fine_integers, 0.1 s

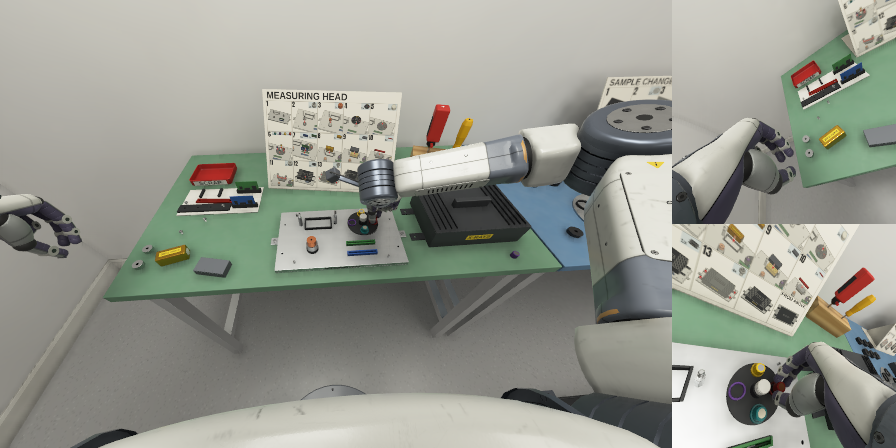R 545 -147 52, 0 0 -100, 86 -50 0, 10, tips 14 33 125, 24 57 126, 6 59 125, -10 42 59, -21 40 54. L 395 455 188, 0 1 -100, -98 -21 0, 12, tips 15 -33 124, 24 -61 126, 6 -61 125, -10 -40 66, -22 -39 60. Base. Head -5 49. Camera 127 -6 510, 65 -5 -76, -8 -100 0
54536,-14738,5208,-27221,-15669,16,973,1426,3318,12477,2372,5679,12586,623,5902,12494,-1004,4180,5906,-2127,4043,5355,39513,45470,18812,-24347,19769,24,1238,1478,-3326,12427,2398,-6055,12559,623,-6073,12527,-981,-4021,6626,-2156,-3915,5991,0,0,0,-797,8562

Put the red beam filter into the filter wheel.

54536,-14738,4708,-27228,-15664,19,0,1567,3983,12289,2255,5162,12407,614,5632,12412,-1019,4206,5886,-2081,4040,5344,39513,45454,18828,-24348,19770,26,1278,1484,-3305,12431,2410,-6099,12492,622,-6090,12535,-985,-4020,6634,-2136,-3917,6000,-1,0,0,-797,8562
